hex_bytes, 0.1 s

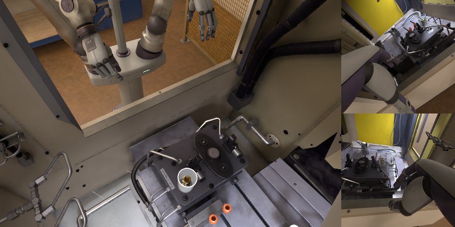R -173 596 574, 43 90 -3, 13 -9 -99, 13, tips 17 27 137, 25 76 138, 5 36 98, -11 31 88. L 121 553 789, 0 100 0, -44 0 90, 106, tips 17 12 136, 28 -115 137, 5 -116 138, -18 -116 134. Camera 811, 2 83 56, 100 -3 0

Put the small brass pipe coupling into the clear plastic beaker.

done
